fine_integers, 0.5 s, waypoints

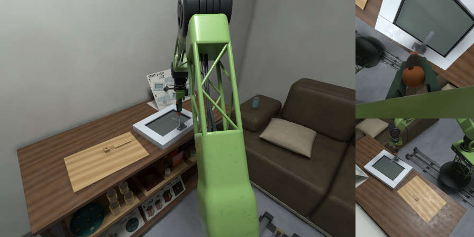R 832 -230 201, 0 0 -100, 94 -35 0, 31. Camera 20 158 738, 75 -35 -56, -42 -91 0
83237,-23015,20122,25799,17892,10,3125

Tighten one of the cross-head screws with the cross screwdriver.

83195,-23044,19916,30770,6301,-1,78
